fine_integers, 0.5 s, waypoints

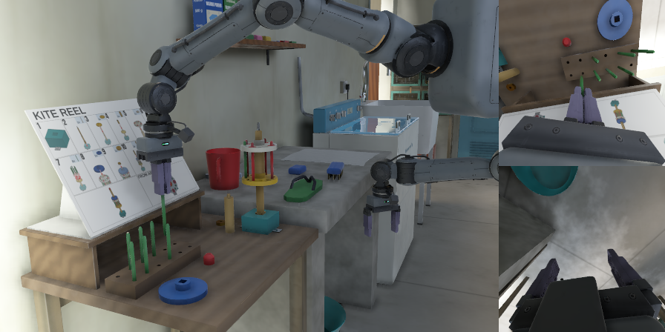R 388 52 598, 0 0 -100, 0 -100 0, 94. L 161 801 880, 0 1 -100, -41 91 1, 6. Base. Camera -897 925 1147, 93 -30 -21, -31 -95 -3
38846,5192,59844,31412,0,9,9400,16067,80054,87973,-6629,30705,139,626,0,0,0

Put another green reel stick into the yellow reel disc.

38862,5147,59853,31409,0,11,9400,23166,65350,100189,-4990,31034,-43,0,-20,1,3
